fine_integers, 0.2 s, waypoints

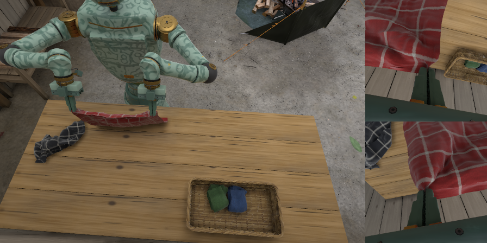R 533 -139 1121, 49 0 -87, -1 100 -1, 2. L 532 215 1124, 53 0 -85, 1 100 0, 2. Base. Camera 988 364 1900, -48 -2 -88, -6 100 1
53307,-13929,112142,-173,26334,-77,198,53214,21504,112389,93,25850,5,172,0,0,0

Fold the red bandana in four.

54378,-12499,114990,-146,25652,-15,0,54221,22923,115229,-19,25170,49,0,-7,-16,1
